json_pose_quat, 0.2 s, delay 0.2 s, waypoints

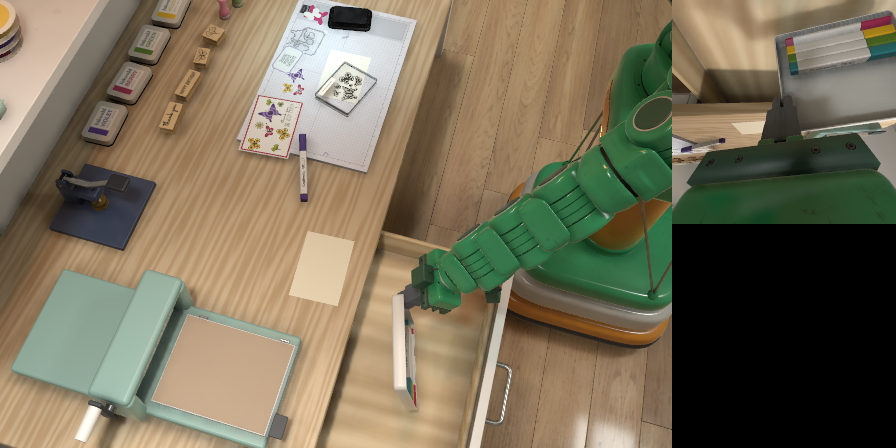R 468 573 37, 48 14 -87, -27 96 1, 2. Camera 462 1059 1192, 13 -46 -88, -96 -29 1
{"arm": {"position": [0.468, 0.573, 0.037], "rotation": [0.255, -0.131, 0.957, 0.038], "gripper": 0.002}}

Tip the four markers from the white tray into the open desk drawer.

{"arm": {"position": [0.465, 0.569, 0.032], "rotation": [0.344, -0.202, 0.914, 0.078], "gripper": 0.000}}
